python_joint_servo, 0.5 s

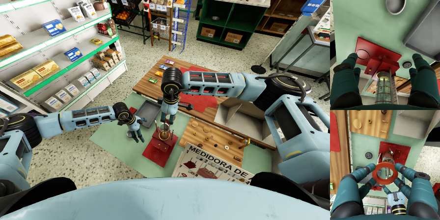R joints 81 26 -89 109 -99 90 102, 391 -29 338, 0 0 -100, -95 32 0, 38, tips 19 -27 131, 19 27 131, -19 28 131, -19 -27 131. L joints 61 49 -97 104 -108 55 54, 397 138 160, -2 -25 -97, 100 -6 0, 112, tips 19 66 131, 19 -66 131, -19 -66 131, -19 66 131. Torso joints 874. Base. Camera 125 -1 801, 55 -1 -84, -2 -100 0
right.servo_j([1.419, 0.447, -1.555, 1.911, -1.721, 1.572, 1.786])
right.gripper.move(0.038)
right.move_thumb(0.019, -0.027, 0.131)
right.move_index(0.019, 0.027, 0.131)
right.move_middle(-0.019, 0.028, 0.131)
right.move_ring(-0.019, -0.027, 0.131)
left.servo_j([1.067, 0.854, -1.695, 1.812, -1.879, 0.967, 0.935])
left.gripper.move(0.112)
left.move_thumb(0.019, 0.066, 0.131)
left.move_index(0.019, -0.066, 0.131)
left.move_middle(-0.019, -0.066, 0.131)
left.move_ring(-0.019, 0.066, 0.131)
torso.move(0.874)
base.move(0.000, 0.000, 0.000)

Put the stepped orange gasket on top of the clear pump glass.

right.servo_j([1.311, 0.333, -1.650, 1.795, -1.852, 1.472, 1.913])
right.gripper.move(0.023)
right.move_thumb(0.018, -0.020, 0.129)
right.move_index(0.019, 0.016, 0.129)
right.move_middle(-0.019, 0.016, 0.129)
right.move_ring(-0.019, -0.016, 0.128)
left.servo_j([1.066, 0.855, -1.695, 1.813, -1.878, 0.966, 0.934])
